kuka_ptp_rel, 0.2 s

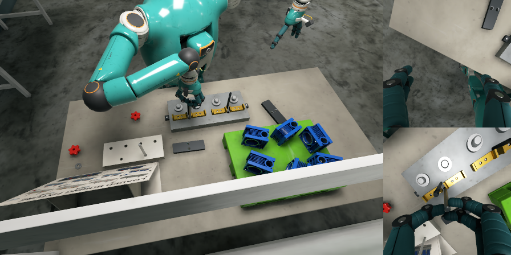R joints 79 66 -56 135 93 -96 51, 322 -167 150, 1 0 -100, 81 58 1, 0, tips 0 -11 130, 12 9 132, -12 1 128. L joints 88 113 -68 130 -70 86 -51, 306 380 221, 0 1 -100, 1 -100 -1, 126, tips 0 75 145, 12 -74 147, -12 -74 147. Torso joints 471. Base. Camera 749 -436 822, -42 27 -87, 56 83 -1

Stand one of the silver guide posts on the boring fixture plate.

R: PTP_REL {A1 -0.33, A2 -0.18, A3 -0.29, A4 0.10, A5 -0.57, A6 0.17, A7 0.12}
L: PTP_REL {A1 -0.02, A2 0.03, A3 -0.03, A4 -0.02, A5 0.00, A6 -0.03, A7 -0.07}
